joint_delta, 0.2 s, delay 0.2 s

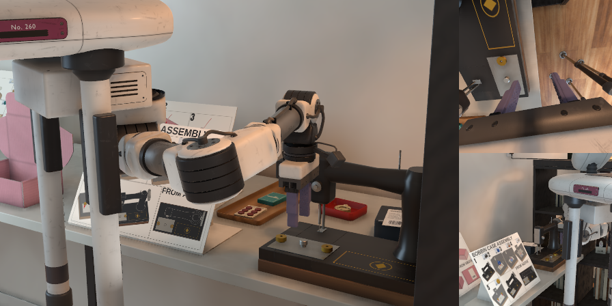R joints 100 95 -78 135 102 -94 93, 521 -176 1014, 0 0 -100, -84 -55 0, 60. Torso joints 680. Base. Camera -306 -1258 1505, 50 82 -26, 85 -52 0

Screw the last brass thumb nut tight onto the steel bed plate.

R537501531519528483487500 B500500500
